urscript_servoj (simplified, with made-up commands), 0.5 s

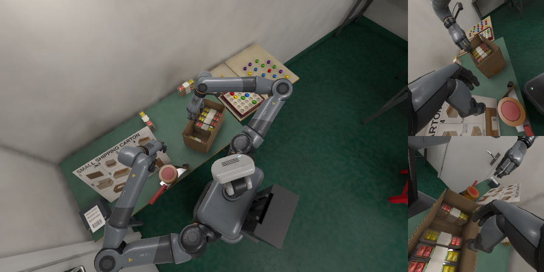R joints 71 120 -65 128 142 -67 -61, 397 -321 1024, -1 -6 -100, 18 98 -6, 44, tips 17 16 124, 26 77 124, 6 77 125, -13 40 67. L joints 79 60 -50 125 107 -72 -3, 430 -7 1079, -1 9 -100, -5 99 9, 43, tips 17 -17 123, 26 -77 125, 6 -77 124, -13 -40 67. Torso joints 603. Base. Camera 79 119 1968, 21 -33 -92, -87 -49 -2
right: servoj([1.2462, 2.1014, -1.1312, 2.2271, 2.4808, -1.1710, -1.0715])
right: rq_move(139)
right: set_thumb([0.017, 0.016, 0.124])
right: set_index([0.026, 0.077, 0.124])
right: set_middle([0.006, 0.077, 0.125])
right: set_ring([-0.013, 0.040, 0.067])
left: servoj([1.3836, 1.0477, -0.8691, 2.1779, 1.8743, -1.2636, -0.0603])
left: rq_move(140)
left: set_thumb([0.017, -0.017, 0.123])
left: set_index([0.026, -0.077, 0.125])
left: set_middle([0.006, -0.077, 0.124])
left: set_ring([-0.013, -0.040, 0.067])
set_torso([0.603])
set_base([0.000, 0.000, 0.0000])

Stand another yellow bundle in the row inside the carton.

right: servoj([1.1231, 2.0222, -1.1440, 2.0598, 2.1945, -0.8893, -0.5904])
right: set_thumb([0.017, 0.017, 0.124])
right: set_index([0.026, 0.076, 0.124])
left: servoj([1.3841, 1.0469, -0.8697, 2.1768, 1.8743, -1.2639, -0.0605])
left: rq_move(139)
set_base([0.000, 0.000, 0.0004])
